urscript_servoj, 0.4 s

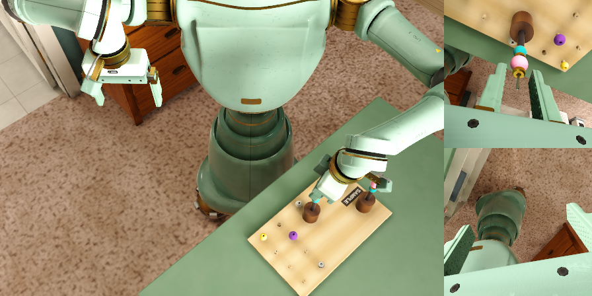R joints 141 50 -98 105 -107 135 -172, 407 -245 350, 0 0 -100, 0 -100 0, 110. L joints 98 41 -82 94 139 -109 -31, 498 158 154, -12 -26 -96, 86 -50 2, 28. Torso joints 298. Camera 945 10 1020, -53 -7 -84, -6 100 -5
servoj([2.4650, 0.8759, -1.7149, 1.8408, -1.8675, 2.3502, -3.0032]) # right
rq_move(0) # right
servoj([1.7104, 0.7131, -1.4342, 1.6487, 2.4320, -1.8961, -0.5436]) # left
rq_move(190) # left
set_torso([0.298])

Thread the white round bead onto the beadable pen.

servoj([2.4645, 0.8745, -1.7151, 1.8396, -1.8675, 2.3500, -3.0032]) # right
servoj([1.7310, 0.6110, -1.5684, 1.8068, 2.2130, -1.8559, -0.2422]) # left
rq_move(183) # left
